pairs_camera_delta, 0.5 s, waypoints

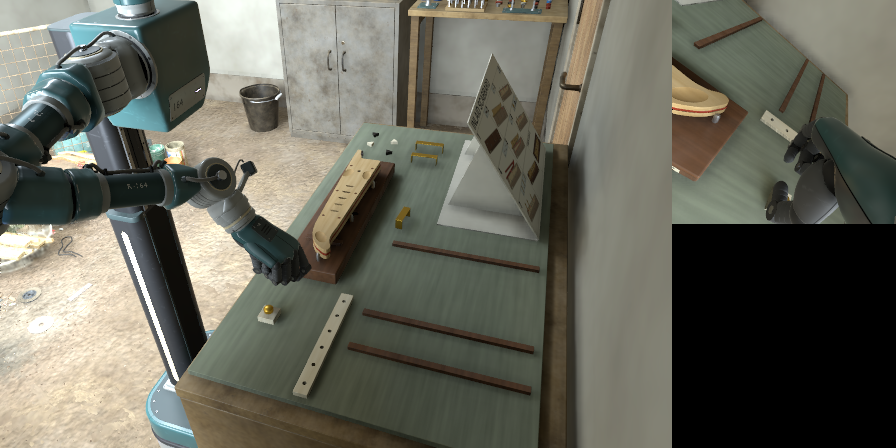R -97 100 933, 3 80 60, 94 17 -28, 14, tips 16 25 106, 18 64 107, 6 43 73, -10 40 66, -21 39 59. Base. Camera 700, -4 -81 -59

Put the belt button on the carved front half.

position x=-28 y=+37 z=-7 rotation rx=+0.0 ry=+0.1 rz=+0.0 grip=-2 thumb thumb_x=+1 thumb_y=+3 thumb_z=+1 index index_x=+0 index_y=+2 index_z=+1 middle middle_x=+0 middle_y=+1 middle_z=+1 ring ring_x=+0 ring_y=+1 ring_z=+1 little little_x=+0 little_y=+0 little_z=+1 | base forward=-1 left=+0 turn_left=+0.0
